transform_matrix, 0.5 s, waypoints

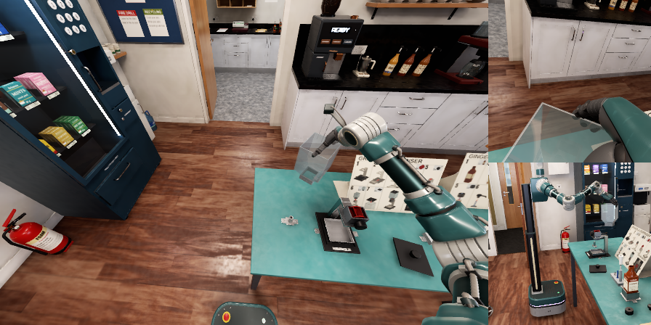R 641 -269 402, 25 32 -91, 79 -61 1, 96, tips 17 -26 117, 21 110 122, 4 109 123, -13 109 120, -29 115 95. Base. Camera 134 0 820, 69 5 -73, 7 -100 0
matrix: 0.553 0.793 0.255 0.641 0.728 -0.609 0.316 -0.269 0.406 0.010 -0.914 0.402; gripper: 0.096; thumb: 0.017 -0.026 0.117; index: 0.021 0.110 0.122; middle: 0.004 0.109 0.123; ring: -0.013 0.109 0.120; little: -0.029 0.115 0.095
base: 0.000 0.000 0.000

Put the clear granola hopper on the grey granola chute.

matrix: 0.789 0.513 0.338 0.563 0.480 -0.858 0.180 -0.337 0.382 0.020 -0.924 0.422; thumb: 0.014 0.010 0.126; index: 0.021 0.086 0.128; middle: 0.004 0.099 0.124; ring: -0.013 0.098 0.123; little: -0.028 0.115 0.094
